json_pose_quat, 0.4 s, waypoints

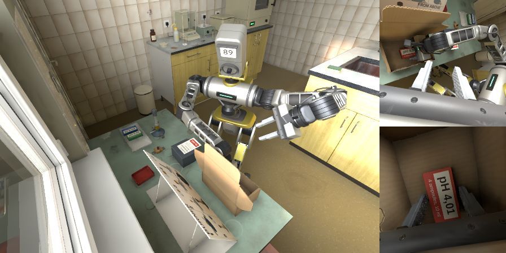R 477 170 22, 11 23 -97, 91 -41 0, 61. L 435 255 363, 0 -71 -71, -71 -50 50, 40. Base. Camera 1022 307 831, -66 -40 -63, -49 87 -4
{"right": {"position": [0.477, 0.170, 0.022], "rotation": [0.068, -0.833, -0.538, -0.109], "gripper": 0.061}, "left": {"position": [0.435, 0.255, 0.363], "rotation": [0.353, 0.853, -0.355, 0.147], "gripper": 0.040}, "base": [0.000, 0.000, 0.000]}

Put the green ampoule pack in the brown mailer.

{"right": {"position": [0.472, 0.164, 0.107], "rotation": [0.067, -0.838, -0.531, -0.111]}}
